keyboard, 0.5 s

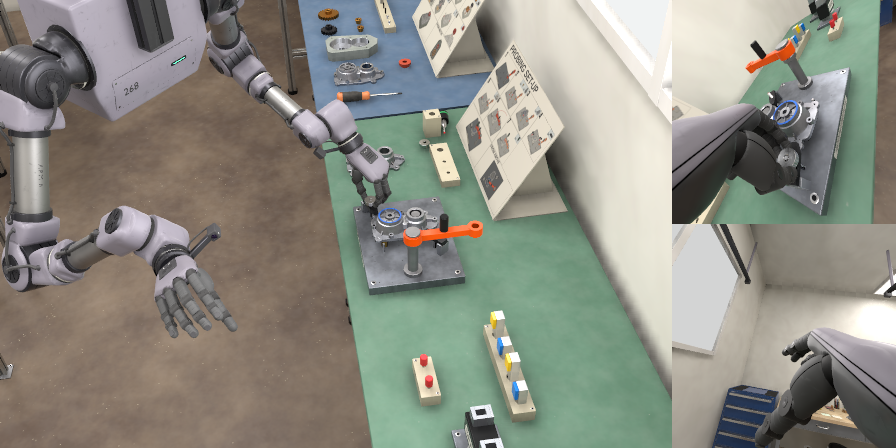R -231 868 780, 59 44 -67, -7 -80 -59, 96, tips 15 -12 123, 26 105 124, 5 106 125, -16 106 122, -40 102 103. L 0 1251 1507, 1 100 1, -80 0 60, 20, tips 14 -29 124, 22 -66 125, 5 -63 125, -12 -41 57, -27 -39 53. Base. Camera 1333, -5 66 75, 100 7 0

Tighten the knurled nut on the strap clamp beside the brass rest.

L> f1 e50 x14
